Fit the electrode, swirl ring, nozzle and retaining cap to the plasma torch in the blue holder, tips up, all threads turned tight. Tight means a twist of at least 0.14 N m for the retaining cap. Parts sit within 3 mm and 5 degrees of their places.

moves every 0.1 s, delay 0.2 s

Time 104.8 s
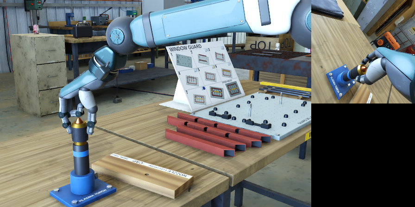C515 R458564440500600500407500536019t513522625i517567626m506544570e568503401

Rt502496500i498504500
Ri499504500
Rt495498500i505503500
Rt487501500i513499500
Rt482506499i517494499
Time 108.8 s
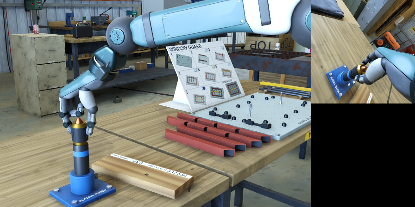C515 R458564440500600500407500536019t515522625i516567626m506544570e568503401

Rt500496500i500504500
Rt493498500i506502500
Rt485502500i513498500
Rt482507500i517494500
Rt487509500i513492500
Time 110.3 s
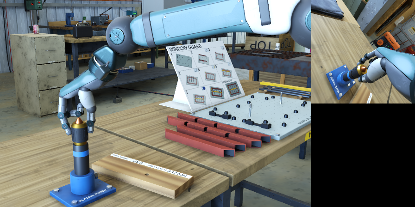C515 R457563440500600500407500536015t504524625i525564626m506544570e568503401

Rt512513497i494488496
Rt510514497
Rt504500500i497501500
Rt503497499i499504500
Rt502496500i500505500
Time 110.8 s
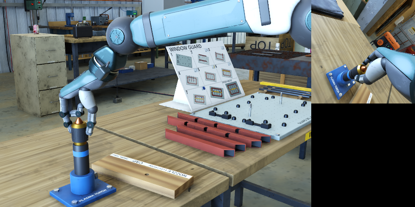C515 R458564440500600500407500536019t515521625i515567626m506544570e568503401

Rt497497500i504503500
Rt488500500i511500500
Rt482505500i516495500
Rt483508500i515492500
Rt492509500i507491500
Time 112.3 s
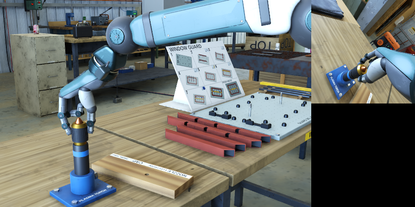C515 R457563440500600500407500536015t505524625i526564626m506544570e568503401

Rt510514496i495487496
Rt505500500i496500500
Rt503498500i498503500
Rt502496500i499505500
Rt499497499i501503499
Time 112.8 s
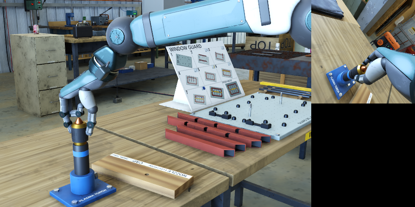C515 R458564440500600500407500536020t515521625i515568626m506544570e568503401

Rt492499500i508501500
Rt484503500i515497500
Rt482507500i517493500
Rt488509500i511492500
Rt498511500i502490499
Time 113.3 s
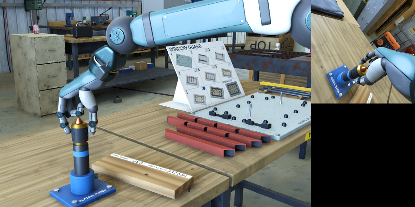C515 R458563440500600500407500536023t505519625i526569626m506544570e568503401

Rt507513499i495488497
Rt510513499i492487497
Rt511508500i493490497
Rt511507500i493490497
Rt512508499i493490496
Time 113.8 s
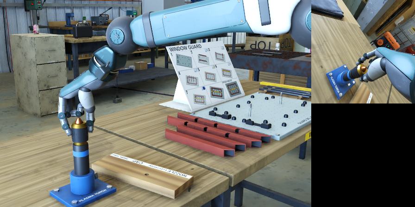C515 R458563440500600500407500536009t499528625i531561626m506544570e568503401

Rt513509498i492491496
Rt513509498i491491496
Rt514510497i492490496
Rt513512497i493489496
Rt512513496i495488496
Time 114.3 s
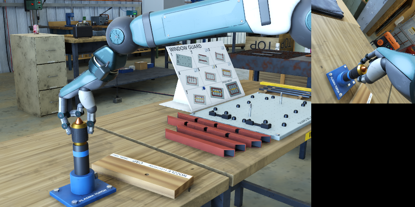C515 R457564440500600500407500536017t508523625i522565626m506544570e568503401

hold
Rt504499500i498501500
Rt502496500i499505500
Rt500496500
Rt495498500i505503500
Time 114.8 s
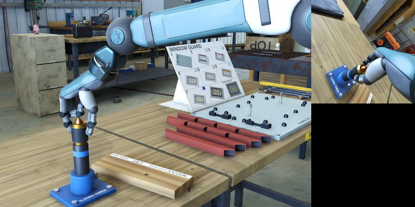C515 R458563440500600500407500536022t516519625i515569626m506544570e568503401

Rt486501500i512499500
Rt482506500i517494500
Rt484508500i514492500
Rt494510500i505491500
Rt504512499i497489498
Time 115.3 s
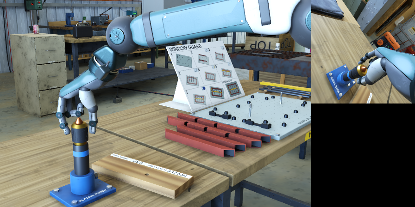C515 R458563440500600500407500536020t501520625i530568626m506544570e568503401

Rt510514499i493486497
Rt511509500i493489497
Rt511508500
Rt511508499i492490496
Rt512508498i492491496
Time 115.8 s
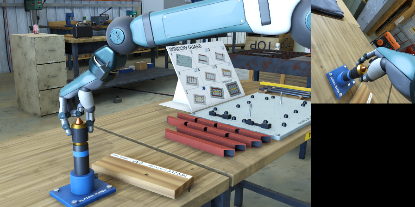C515 R458563440500600500407500536010t500528625i531561626m506544570e568503401

Rt513509498i492491496
Rt514510498i492490496
Rt514512497i493489496
Rt513513497i494488496
Ri496487496
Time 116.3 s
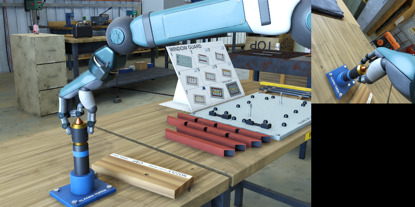C515 R457564440500600500407500536018t509522625i521566626m506544570e568503401

Rt505500500i496501500
Rt503497500i498503500
Rt502496500i499505500
Rt498497499i502503499
Rt490500500i509500500
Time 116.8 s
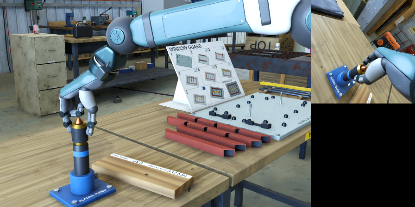C515 R458563440500600500407500536023t516519625i514570626m506544570e568503401

Rt484504500i516496500
Rt483508500i517493500
Rt490509500i510492500
Rt500511500i500490499
Rt508513499i493487497
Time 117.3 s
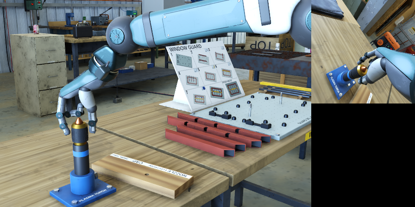C515 R458563440500600500407500536018t498522625i532566626m506544570e568503401

Rt510513498i492487496
Rt511508500i493490497
Rt511507500
Rt512507499i493490496
Rt513508498i492490496
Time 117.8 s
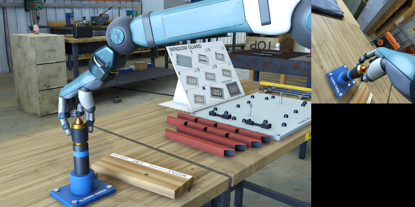C515 R458563440500600500407500536010t500528625i530561626m506544570e568503401

Rt513509498i491490496
Rt514511497i492490496
Rt513512497i493488496
Rt511514496i495487496
Rt509514497
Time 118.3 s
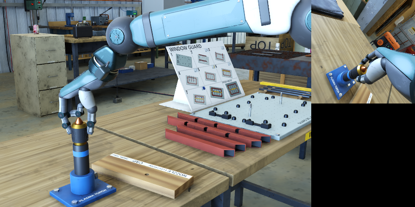C515 R457564440500600500407500536018t510522625i520566626m506544570e568503401

Rt503499500i498502500
Rt501496500i499505500
Rt499496500i500505500
Rt493498500i507502500
Rt486502500i514498500
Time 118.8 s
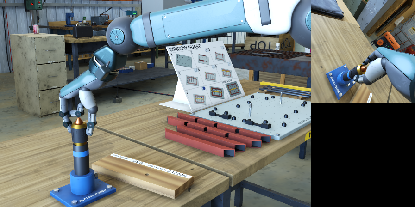C515 R458563440500600500407500536024t516518625i514570626m506544570e568503401

Rt482507500i517493500
Rt486509500i512492500
Rt496510499i504491499
Rt506512499i496488498
Rt510513499i492486497
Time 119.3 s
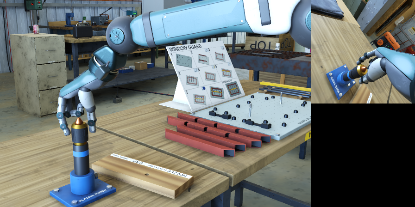C515 R458563440500600500407500536012t497526625i533563626m506544570e568503401

Rt511508500i493490497
Rt511508500
Rt512508499i493491496
Rt512508498i492491496
Rt513509498i491491496
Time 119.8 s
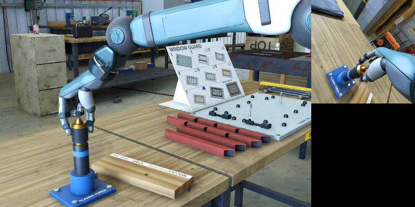C515 R457563440500600500407500536011t501527625i530562626m506544570e568503401

Rt514510497i492490496
Rt514512497i493489496
Rt512513497i494488496
Rt510514497
Rt504500500i497501500
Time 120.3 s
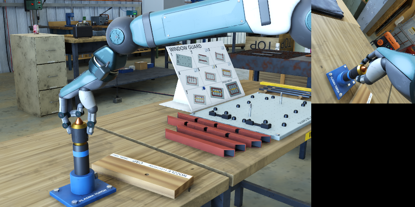C515 R458564440500600500407500536018t511522625i519566626m506544570e568503401

Rt502497499i499504500
Rt501496499i499505500
Rt497497500i504503500
Rt488500500i511500500
Rt483505500i517495500
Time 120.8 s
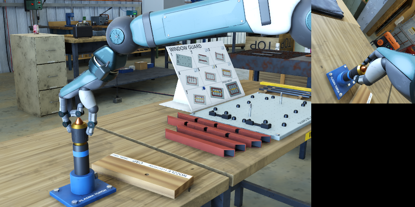C515 R458563440500600500407500536025t516518624i515571626m506544570e568503401

Rt483508500i515492500
Rt492509500i508491499
Rt502512500i498489498
Rt509514499i493487497
Rt512509500i493489498
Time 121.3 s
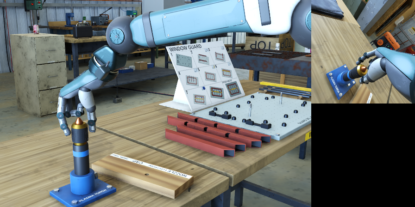C515 R458563440500600500407500536013t497525625i533562625m506544570e568503401

Ri493490497
Rt511508499
Rt511508499i492490496
Rt513509498i492490496
Rt514510498i492490496
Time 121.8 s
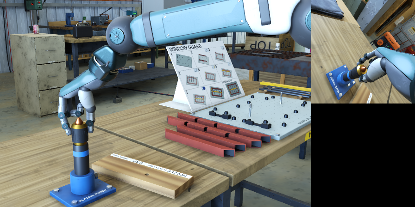C515 R457563440500600500407500536011t501526625i529562626m506544570e568503401

Rt514511497i492489496
Rt513513497i493488496
Rt511514496i495487496
Rt505500500i496500500
Rt502498500i498503500
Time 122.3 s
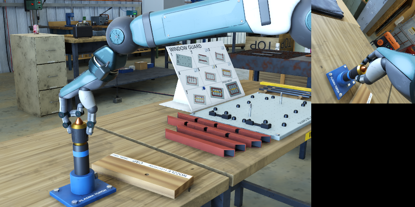C515 R457564440500600500407500536019t513522625i517566626m506544570e568503401

Rt501496500i499505500
Rt499497499i502503499
Rt491499500i508501500
Rt484503500i515497500
Rt482507500i516493500
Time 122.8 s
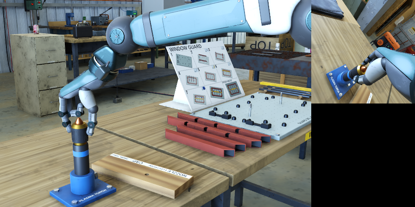C515 R458563440500600500407500536025t515518624i516571626m506544570e568503401

Rt489509500i511492500
Rt498511500i502490499
Rt507513499i495488497
Rt510513499i492487497
Rt511508500i493490497
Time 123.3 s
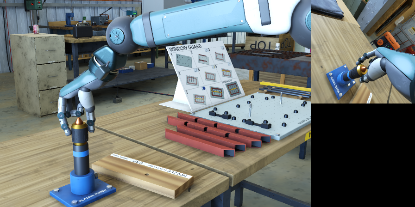C515 R458563440500600500407500536009t498528625i532561625m506544570e568503401

Rt511507500i493490497
Rt512508499i493490496
Rt512509498i492490496
Rt513509498i492490496
Rt514511497i492490496
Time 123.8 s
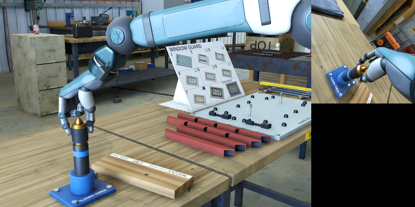C515 R457563440500600500407500536012t502526625i528562626m506544570e568503401

Rt513512497i493489496
Rt512513497i495488496
Ri497487496
Rt504512497i499489497
Rt502503499i499498499
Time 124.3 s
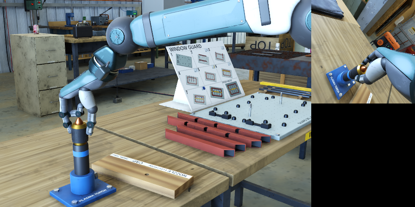C515 R458564440500600500407500536019t514521625i516566626m506544570e568503401

Rt501496499i499504500
Ri500505500
Rt501497500
Rt499498500
Ri501501500
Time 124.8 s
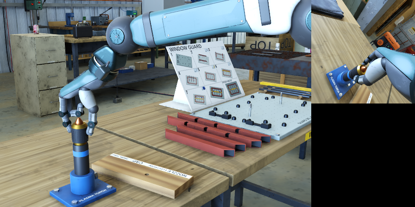C515 R458563440500600500407500536025t516517624i515571626m506544570e568503401

Rt500501500i500499500
Rt500501500i500501500m500500502
Rt500502500i500502499
Rt499502500m500500502
Rt499505500i500495500m500499503
Ri500496500
Rt500499500i500496500m500500502
Rt500499500i500495500
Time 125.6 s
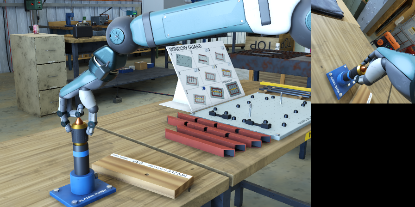C515 R458563440500600500407500536022t515520624i515571625m506543573e568503401

hold
Ri499500500
Rt500505500i500497499m500500499
Rt500510499i501492498m500500497
Rt501512498i502489497
Rm500500497
Rt501513497i502488497m500500497
Ri501488497m500500497
Rt500512498m500500497
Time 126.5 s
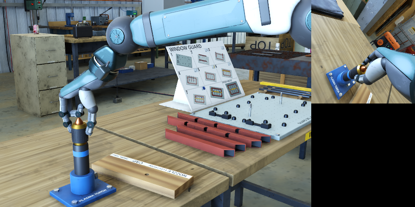C515 R458563440500600500407500536019t516522624i516567625m506544570e568503401

Rm500500497
hold
Rm500500497
hold
hold
Rm500501498
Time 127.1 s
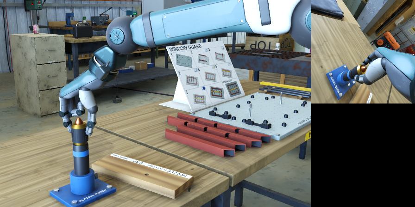C515 R458563440500600500407500536019t515522624i515567625m506544566e568503401

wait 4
Rt500510498i501491498m500500501
Rt500498500i500502500m500500502
Rt499495500i501505500m500500503
Rt495496500i506503500
Rt488500500i512500500m500500502
Rt483505500i515495500m500500502
Rt486508500i513493500
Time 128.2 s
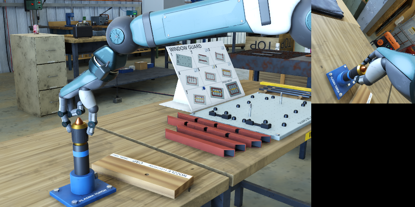C515 R458563440500600500407500536025t512518624i519571625m506545566e568503401

Rt494509500i505491499m500500502
Rt504512500i497489498
Rt510514499i493487497
Rt511509500i493489497
Rt511508500i494490497m500500501
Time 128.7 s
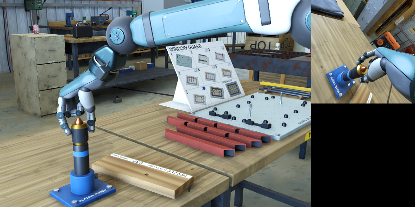C515 R458563440500600500407500536010t498528625i532561625m506545569e568503401

Rt511508499i493490496
Rt512508498i493491496
Rt512509498i492491496
Rt513510498i492490496
Rt513511497i493489496
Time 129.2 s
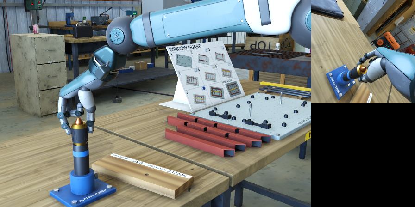C515 R457563440500600500407500536014t503525625i527563625m506545569e568503401

Rt512512497i494488496
Rt511514497i496488496
Rt504500500i496501500
Rt502497500i498504500
Rt501496500i500505500
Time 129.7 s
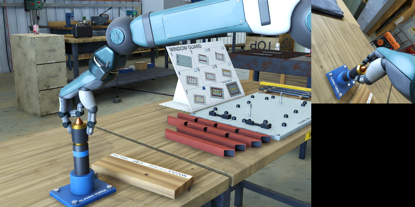C515 R458564440500600500407500536019t514521625i516566625m506545570e568503401

Rt498497500i503503500
Rt491500500i510500500
Rt485504500i515496500
Rt484507500i515493500
Rt491508500i508492500
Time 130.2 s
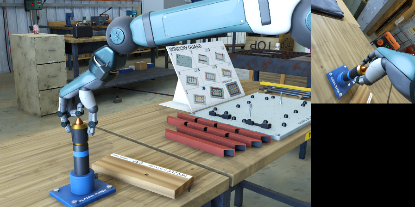C515 R458563440500600500407500536025t511517625i519571625m506545570e568503401

Rt501511499i500490498
Rt508514499i494487497
Rt509513498i492487496
Rt510508500i493490497
Rt511508500i493490497
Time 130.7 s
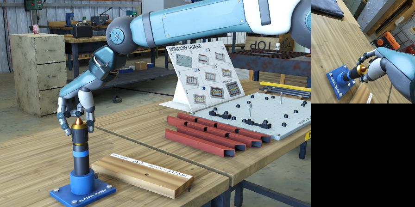C515 R458564440500600500407500536009t499528625i532561625m506545570e568503401

Rt512508499i493490496
Rt513509498i493490496
Rt513510498i492490496
Rt513511497i492490496
Rt512512497i493489496
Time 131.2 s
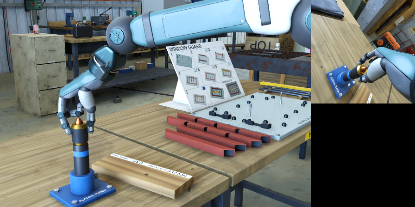C515 R457563440500600500407500536014t503525625i527563625m506545570e568503401

Rt511513497i495488496
hold
Rt503498500i498502500
Rt501495500i500505500
Rt499496500i502504500
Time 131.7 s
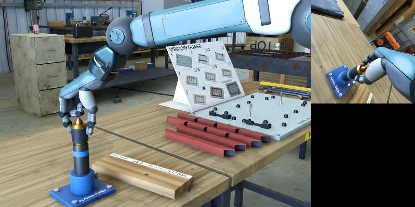C515 R458564440500600500407500536019t515521625i515567625m506545570e568503401

Rt493498500i507502500
Rt487502500i513498500
Rt483507500i515494500
Rt488508500i511492500
Rt496510499i503491499
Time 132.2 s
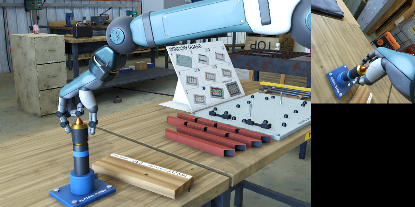C515 R458563440500600500407500536025t508518625i522571625m506545570e568503401

Rt506513499i496488498
Rt510514499i493487497
Rt511508500i493489497
hold
Rt511508499i493490496
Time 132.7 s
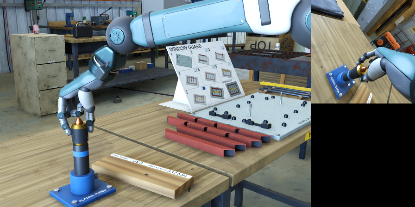C515 R458563440500600500407500536009t499529625i531561625m506545570e568503401

Rt512508499i493490496
Rt513509498i492490496
Rt513510498i492490496
Rt513511497i493489496
Rt511513497i494488496
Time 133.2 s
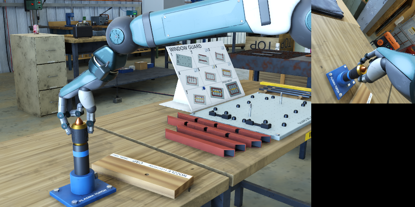C515 R457563440500600500407500536015t504524625i526564626m506545570e568503401

Rt510513497
Rt504499499i497501499
Rt502496499i499504499
Rt501496500i500505500
Rt496497500i504503500
